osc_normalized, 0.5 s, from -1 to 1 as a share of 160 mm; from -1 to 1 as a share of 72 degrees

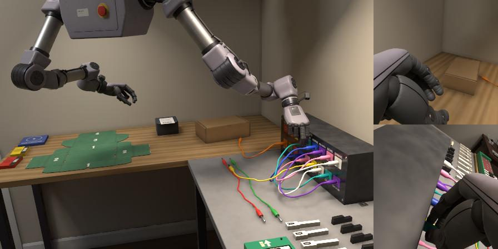R 244 -642 139, 3 -6 -100, -86 -51 1, 6, tips 14 36 124, 21 56 125, 5 56 125, -12 43 56, -28 40 51. L 256 133 252, 10 -66 -75, -97 8 -21, 22, tips 15 -28 124, 22 -65 125, 5 -66 125, -11 -40 66, -27 -38 59. Base. Camera -1009 -811 596, 85 44 -29, 44 -89 -6

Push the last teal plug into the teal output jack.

[-0.042, 0.033, -0.017, 0.000, 0.000, 0.000, 0.79, -0.046, -0.195, 0.091, 0.011, 0.140, 0.060, 0.000, 0.096, 0.042, 0.000, 0.000, 0.000, 0.000, 0.000, 0.000, 0.000, 0.000, 0.000, 0.000, 0.000, 0.000, 0.53, 0.000, 0.000, 0.000, 0.000, 0.000, 0.000, 0.000, 0.000, 0.000, 0.000, 0.000, 0.000, 0.000, 0.000, 0.000, 0.000, 0.000, 0.000]
